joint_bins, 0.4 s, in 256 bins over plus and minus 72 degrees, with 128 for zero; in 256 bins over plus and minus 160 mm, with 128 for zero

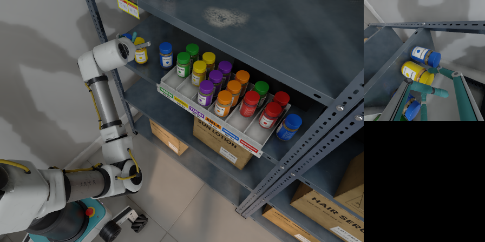R joints 33 9 -48 111 12 -71 37, 663 119 888, 66 47 -59, 62 12 78, 65, tips 0 54 154, 16 9 200, -40 21 200. Torso joints 316. Base. Camera 183 -520 1573, 40 33 -85, 63 -77 0

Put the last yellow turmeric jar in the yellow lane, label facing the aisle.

120 131 129 142 117 118 135 73 128 128 128 128 128 128 128 128 128 128 128 128 128
